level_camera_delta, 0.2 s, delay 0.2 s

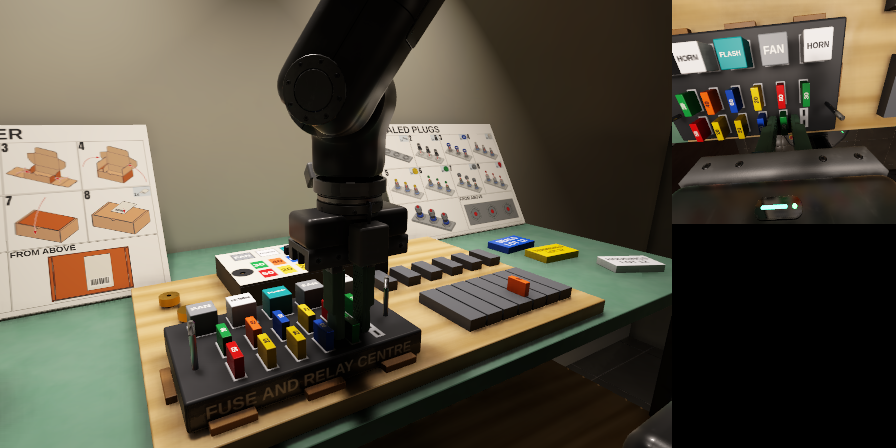R 13 202 378, 0 100 0, 87 0 49, 20. Camera 270, 0 25 97, 100 0 0

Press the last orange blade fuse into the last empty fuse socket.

R502476502
